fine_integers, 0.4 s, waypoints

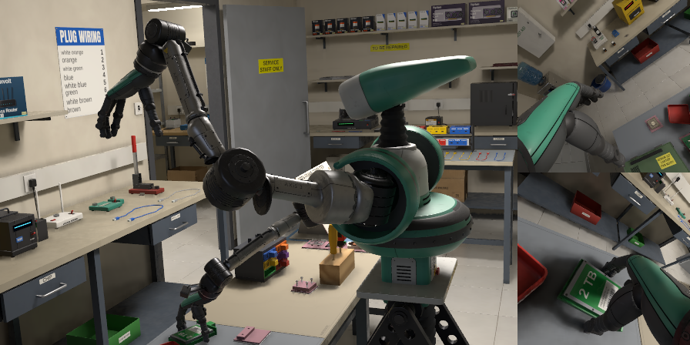R 573 -5 14, 1 -1 -100, 93 -37 1, 88, tips 15 -5 124, 24 98 126, 6 98 125, -10 40 66, -22 39 60. L 482 331 625, 0 0 -100, -100 1 0, 96, tips 15 12 123, 21 -106 124, 4 -106 125, -13 -107 122, -28 -104 102. Base. Camera -290 1462 763, 39 -90 -18, -92 -39 -6
57342,-465,1386,25887,17655,48,8772,1534,-473,12409,2375,9807,12551,619,9790,12508,-985,3989,6601,-2164,3898,5989,48197,33095,62461,22089,-22286,46,9600,1507,1200,12309,2107,-10568,12422,399,-10623,12529,-1252,-10688,12155,-2814,-10440,10220,0,0,0

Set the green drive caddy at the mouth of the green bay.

57246,-432,1205,25880,17657,55,8401,1533,-74,12409,2375,9607,12551,633,9573,12503,-992,3995,6611,-2101,3972,5956,48219,33077,62429,22087,-22284,37,9600,1507,1199,12309,2107,-10569,12422,399,-10623,12529,-1252,-10688,12155,-2814,-10440,10220,-8,4,-1
